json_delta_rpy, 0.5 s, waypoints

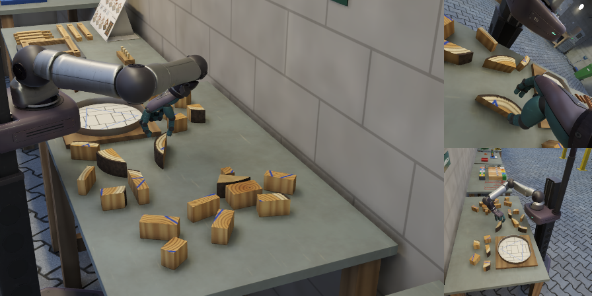R 391 -111 89, 0 0 -100, -79 62 0, 46, tips 15 16 124, 24 77 125, 7 77 126, -9 40 65, -22 39 59. Base. Camera -589 -1599 892, 58 69 -44, 77 -64 1

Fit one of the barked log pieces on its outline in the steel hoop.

{"arm": {"position": {"x": 0.3, "y": 1.6, "z": -23.0}, "grip": 0.46, "thumb": {"thumb_x": 0.1, "thumb_y": 3.0, "thumb_z": 0.0}, "index": {"index_x": 0.0, "index_y": -2.5, "index_z": 0.0}, "middle": {"middle_x": 0.0, "middle_y": -3.0, "middle_z": 0.0}, "ring": {"ring_x": 0.0, "ring_y": 0.0, "ring_z": 0.1}, "little": {"little_x": 0.1, "little_y": 0.0, "little_z": 0.1}}}
